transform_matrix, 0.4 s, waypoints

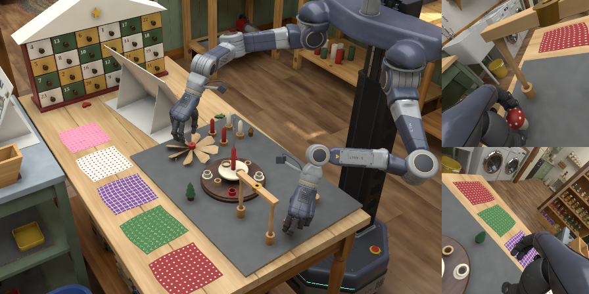R 673 -145 183, 0 1 -100, 95 31 0, 47, tips 15 16 125, 24 78 125, 7 78 125, -10 40 66, -22 39 60. L 559 272 41, 12 -13 -98, -76 -65 0, 30, tips 16 -23 124, 24 -67 125, 7 -69 125, -10 -40 66, -21 -39 60. Base. Camera 1349 1079 1166, -44 -67 -60, -83 55 0
right matrix: -0.313 0.950 -0.004 0.673 0.950 0.313 0.013 -0.145 0.014 0.000 -1.000 0.183; gripper: 0.047; thumb: 0.015 0.016 0.125; index: 0.024 0.078 0.125; middle: 0.007 0.078 0.125; ring: -0.010 0.040 0.066; little: -0.022 0.039 0.060
left matrix: 0.644 -0.756 0.118 0.559 -0.744 -0.654 -0.134 0.272 0.178 -0.002 -0.984 0.041; gripper: 0.030; thumb: 0.016 -0.023 0.124; index: 0.024 -0.067 0.125; middle: 0.007 -0.069 0.125; ring: -0.010 -0.040 0.066; little: -0.021 -0.039 0.060
base: 0.000 0.000 0.000

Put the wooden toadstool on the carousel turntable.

right matrix: -0.313 0.950 -0.004 0.673 0.950 0.313 0.013 -0.145 0.014 0.001 -1.000 0.183; index: 0.024 0.079 0.125; ring: -0.010 0.041 0.066; little: -0.021 0.039 0.060
left matrix: 0.637 -0.762 0.116 0.560 -0.750 -0.648 -0.135 0.272 0.178 -0.001 -0.984 0.041; gripper: 0.020; thumb: 0.015 -0.028 0.124; index: 0.024 -0.061 0.125; middle: 0.006 -0.063 0.125
